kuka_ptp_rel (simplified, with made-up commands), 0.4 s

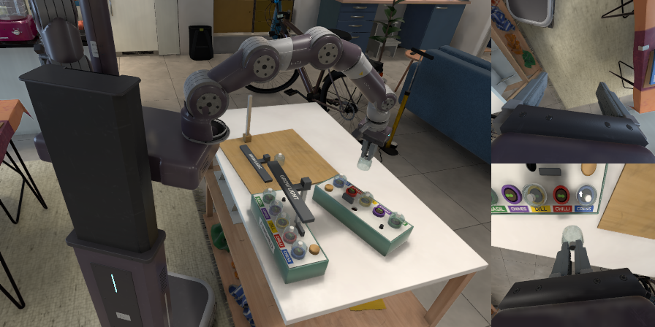R joints 64 56 12 62 8 42 -39, 324 -678 193, 15 -9 -98, 51 86 0, 12. L joints 45 15 30 92 0 44 -45, 337 462 295, 0 0 -100, 0 100 0, 94. Torso joints 837. Base. Camera -691 -436 803, 80 14 -58, 21 -97 6

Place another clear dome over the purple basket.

R: PTP_REL {A1 11.20, A2 2.80, A3 -0.31, A4 -2.72, A5 0.80, A6 0.72, A7 -4.12}
R: GRIP(11.1)
L: PTP_REL {A1 -0.04, A2 0.05, A3 -0.02, A4 -0.06, A5 -0.02, A6 0.03, A7 0.06}
